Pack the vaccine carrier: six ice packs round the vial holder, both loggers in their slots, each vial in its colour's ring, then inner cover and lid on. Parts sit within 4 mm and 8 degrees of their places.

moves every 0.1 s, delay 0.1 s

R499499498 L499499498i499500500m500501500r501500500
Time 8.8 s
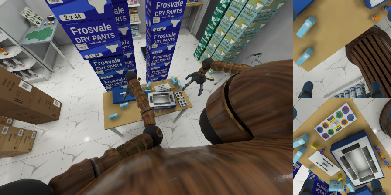C560 R614698399500600500407500464196t500390679i609500679m500609679r391500679e649580312 L471701368500600500593500536195t500610679i610500679m500390679r390500679e505636270

R499500498t500506500i494500500m500494500r506500500 L499501498t500494500i494500500m500506500r506500500
R499502498t500512500i489500500m500489500r511500500 L499503499t500488500i488500500m500512500r512500500
R500502499t500511500i489500500m500489500r511500500 L499503499t500489500i488500500m500512500r512500500
R500501499t500508500i489500500m500489500r511500500 Lt500492500i489500500m500511500r511500500
Rt500505500i489500500m500489500r511500500 Lt500494500i489500500m500511500r511500500
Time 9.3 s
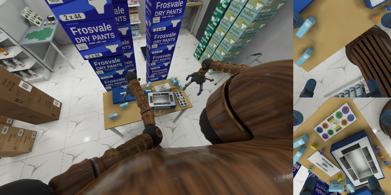C560 R614699399500600500407500464176t500402679i598500679m500598679r402500679e649580312 L471702369500600500593500536175t500598679i597500679m500403679r403500679e505637270

Rt500505500i489500500m500489500r511500500 Lt500495500i489500500m500511500r511500500
Rt500506500i489500500m500489500r511500500 Lt500494500i489500500m500511500r511500500
Rt500507500i489500500m500489500r511500500 Lt500493500i489500500m500511500r511500500
R499498498t500508500i489500500m500489500r511500500 Lt500492500i489500500m500511500r511500500
R498497497t500508500i489500500m500489500r511500500 L499499497t500491500i489500500m500511500r511500500
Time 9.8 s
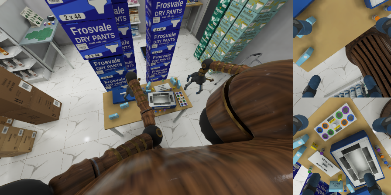C560 R614699399500600500407500464149t500412679i581500679m500581679r419500679e649581312 L471702369500600500593500536148t500587679i580500679m500420679r420500679e505637270

Rt500509500i489500500m500489500r511500500 Lt500491500i488500500m500512500r512500500
Rt500509500i489500500m500489500r511500500 L499499497t500491500i488500500m500512500r512500500
Rt500509500i488500500m500488500r512500500 Lt500491500i488500500m500512500r512500500
Rt500509500i488500500m500488500r512500500 Lt500491500i488500500m500512500r512500500
Rt500510500i488500500m500488500r512500500 Lt500489500i488500500m500512500r512500500
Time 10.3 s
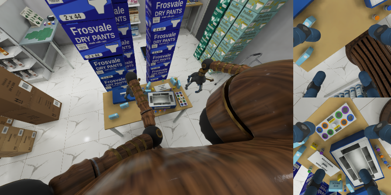C560 R614699398500600500407500464115t500428679i562500679m500562679r438500679e649580312 L471702368500600500593500536113t500572679i561500679m500439679r439500679e505637269

R499499498t500511500i487500500m500487500r513500500 Lt500488500i488500500m500512500r512500500 B500499500
Rt500512500i487500500m500487500r513500500 Lt500488500i487500500m500513500r513500500 B500494500
Rt500513500i487500500m500487500r513500500 Lt500487500i487500500m500513500r513500500 B501488500
Rt500513499i489500499m500489499r511500499 Lt500487500i493500500m500507500r507500500 B501482500
Rt500513499i494500499m500494499r506500499 Lt500487500i494500500m500506500r506500500 B502477500
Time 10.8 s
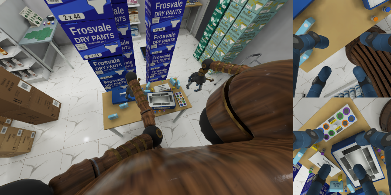C560 R615698399500600500407500464080t500445679i545500679m500545679r455500679e650580312 L472702368500600500593500536078t500554679i544500679m500456679r456500679e506637270

Rt500513500i496500500m500496500r504500500 Lt500487500i496500500m500504500r504500500 B502471500
Rt500502500i495500499m500495499r505500499 L500499499t500493498i486500496m500514496r514500496 B502467500
Rt500510496i480500493m500480493r520500493 Lt500498500i498500500m500502500r502500500 B503463500
Rt500504500i499500500m500499500r501500500 Lt500499500 B503460500
Rt500508498i493500497m500493497r507500497 B503458501
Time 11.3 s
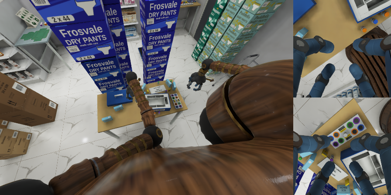C560 R614699398500600500407500464050t500460677i530500676m500530676r470500676e647580311 L471702368500600500593500536056t500541679i535500678m500465678r465500678e503637269

Rt500497502i510500503m500510503r490500503 Lt500498500 B503457501
Rt500499501 Lm500499500 B503456500
Li501500500r499500500 B503455500
B503456500
Ri501500501m500501501r499500501 B503458500
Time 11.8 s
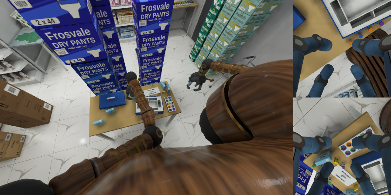C560 R614699398500600500407500464058t500461678i538500678m500538678r462500678e647580311 L471702368500600500593500536058t500539679i538500679m500462679r462500679e503637268

B503461500
B503464500
B502468500
B502472500
B501477500
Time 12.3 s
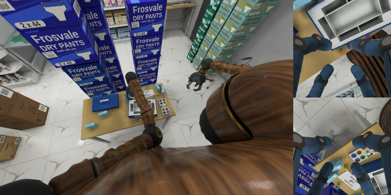C560 R613699398500600500407500464058t500461679i539500679m500539679r461500679e647580311 L470702368500600500593500536058t500539679i539500679m500462679r461500679e503637268

B501483500
B501489500
B501495500
hold
hold
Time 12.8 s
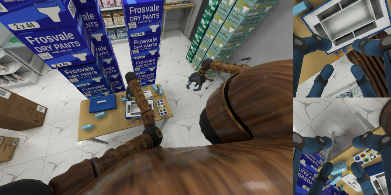C560 R613699398500600500407500464058t500461679i539500679m500539679r461500679e648580311 L470702368500600500593500536058t500539679i539500679m500462679r461500679e504637269

hold
hold
hold
hold
L499499499
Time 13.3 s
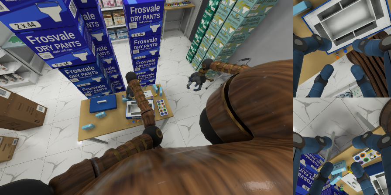C560 R614699398500600500407500464058t500461679i539500679m500539679r461500679e649580312 L471702368500600500593500536058t500539679i539500679m500462679r461500679e505637269

R498498498 L499498500
L500497501501500499500
L501496502e497501503
L503495503502501498500e495502503
L505494505502501498500e496501504
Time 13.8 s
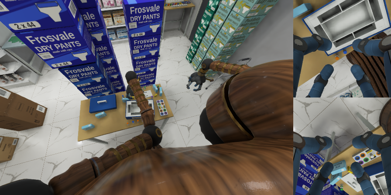C560 R614699398500600500407500464058t500461679i539500679m500539679r461500679e649580312 L472700370501600501594498535058t500539679i539500679m500462679r461500679e504638270

L506493506502501498500e496500505
L506492507502502497500e495501506
L507491508503502496500e494501506
L508491508503502496500e493502506
L510490508503502496500e493502506
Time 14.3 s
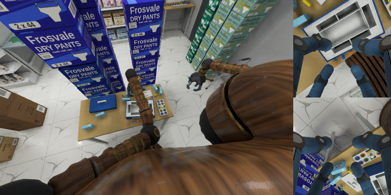C560 R614699398500600500407500464058t500461679i539500679m500539679r461500679e649580312 L476697375506600505594492533058t500539679i539500679m500462679r461500679e502639271

L511489508503502496500e492503506
L512488508503503496500e491503507
L512488508503504496500e491502507
L512489507502504496500e490503507
L510490506502503496500e489504507
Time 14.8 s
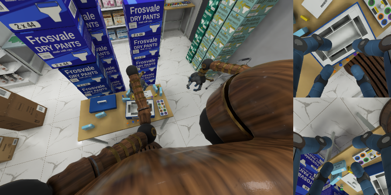C560 R614699398500600500407500464058t500461679i539500679m500539679r461500679e649580312 L484690381514599509595484526058t500539679i539500679m500462679r461500679e496641274

L508491504502503497500e488505506
L505492503502503498500e487505506
L501496502501502500500e485506506
L497499501500501502500e484507505
L493503499500501503500e483508504
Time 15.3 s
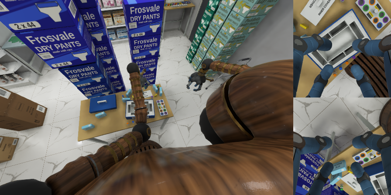C560 R614699398500600500407500464058t500461679i539500679m500539679r461500679e649580312 L486687383515598510596483521058t500539679i539500679m500462679r461500679e490645275

L492505498500500504500e482509503
L491507496499500505500e481509502
L492508494499500505500e481508502
L493510493499500505500e482508500
L494511492499501505500e482509500
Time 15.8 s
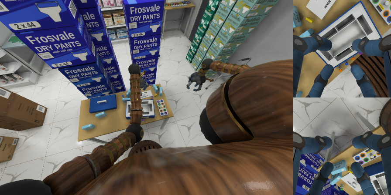C560 R614699398500600500407500464058t500461679i539500679m500539679r461500679e650580312 L482691382506599508597492521058t500539679i539500679m500462679r461500679e480651275

L496511491499502505500e482509499
L497511490499502505500e483508498
L499511489499503505500e484507498
L501509491500504504500e484506499
L505504495501505502500e485504500
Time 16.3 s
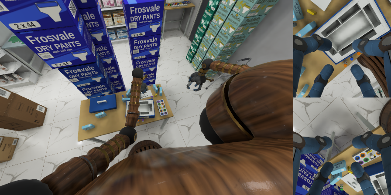C560 R614699398500600500407500464058t500461679i539500679m500539679r461500679e650580312 L480698377496600506599503517058t500539679i539500679m500462679r461500679e469656273

L508498500503507500500e487502503
L511492504504510499500e488500506
L514488506505511498500e488499508
L515488505505511497500e487499508
L516490503504511497500e487499507
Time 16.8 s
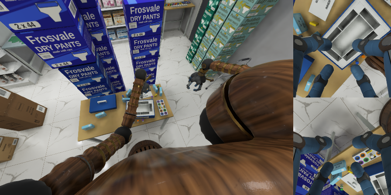C560 R614699398500600500407500464058t500461679i539500679m500539679r461500679e650580312 L488695380498599515600502498058t500539679i539500679m500462679r461500679e459658274

L517490502504512497500e487499508
L517488503505513497500e486498508
L516486504505514496500e485497510
L516484505505515495500e485496511
L515483505505515495500e484495512
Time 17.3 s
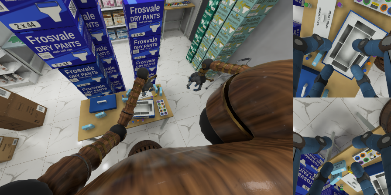C560 R614699398500600500407500464058t500461679i539500679m500539679r461500679e650580312 L497689382507597522597498475058t500539679i539500679m500462679r461500679e453658277

L514483503505515496500e483495512
L513485501505515496500e482495511
L513488498504515496500e482495510
L512490496504515496500e481495509
L510492493503515496500e480495508
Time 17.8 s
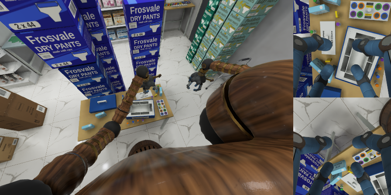C560 R614699398500600500407500464058t500461679i539500679m500539679r461500679e650580312 L506681384521594526585496448058t500539679i539500679m500462679r461500679e443656282

L509494491503515497500e480495508
L508497488502515497500e479496507
L507500485501514497500e479496506
L506501483501514497500e479495505
L505503481500514497500e479495504
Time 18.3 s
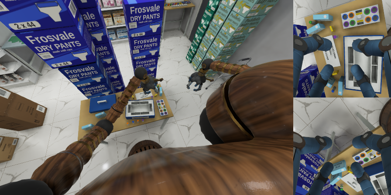C560 R614699398500600500407500464058t500461679i539500679m500539679r461500679e650580311 L512680378532592523567495426058t500539679i539500679m500462679r461500679e431655284

L503506478499514497500e479495503
L502508476499513497500e478496502
L501509475498513498500e478495502
L500510474498513498500e479494502
L499511474497512498500e478493503
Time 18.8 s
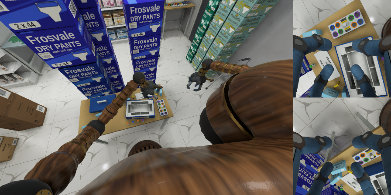C560 R614699398500600500407500464058t500461679i539500679m500539679r461500679e650580312 L514684365541590513545492411058t500539679i539500679m500462679r461500679e419654283

L497511476497511499500e477489508
L494509483497509502500e478482516
L492507492498506504500e481478521
L491506499499504505500e485477523
L490505502499503505500e487477523
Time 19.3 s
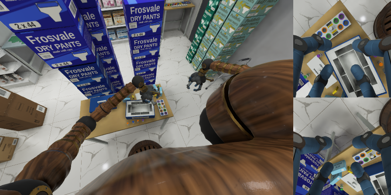C560 R614699398500600500407500464058t500461679i539500679m500539679r461500679e650580312 L512690356539592503531490405058t500539679i539500679m500462679r461500679e407648287

L488504502499502505500e488476521
L486504502500501506500e489477519
L485505502500501506500e490477518
L484506502499501505500e491478517
L483505503499500505500e492478516
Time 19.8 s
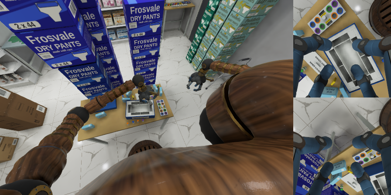C560 R614699398500600500407500464058t500461679i539500679m500539679r461500679e650580311 L505694358529596501529492405058t500539679i539500679m500462679r461500679e399636297

L482505503500500506500e493479515
L482505503500500506500e493479514
L481504503499500505500e494479513
L481504503499499505500e494480512
L481504503500499505500e495481511
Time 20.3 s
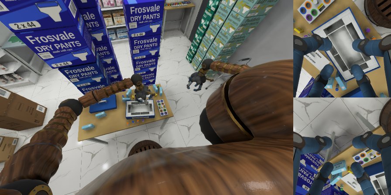C560 R614699398500600500407500464058t500461679i539500679m500539679r461500679e650580311 L494697361519598500530494405058t500539679i539500679m500462679r461500679e393624304

L480503503500499505500e496482510
L480502503500499505500e496483509
L482503503500499504500e497484508
L483502503499499504500e498485508
L482501503500499504500e498486507
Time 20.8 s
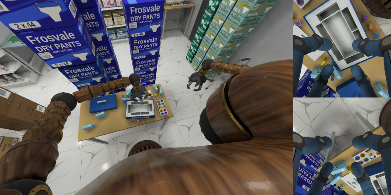C560 R614699398500600500407500464058t500461679i539500679m500539679r461500679e650580311 L484700363510599500532497405058t500539679i539500679m500462679r461500679e389615308

L483502502500499503500e498487506
L485501502500499503500e499488506
L486501501500499503500e500490506
L487500501500499503500e500490505
L489500501500499502500e501491505
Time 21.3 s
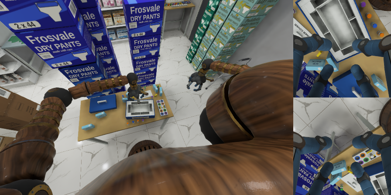C560 R614699398500600500407500464058t500461679i539500679m500539679r461500679e650580311 L475701365504600500534499406058t500539679i539500679m500462679r461500679e386607310

L490499501500499502500e501493504
L491499500500499502500e502495504
L493500500e502496503
L495500500500500501500e503497503
L496499499e503498503
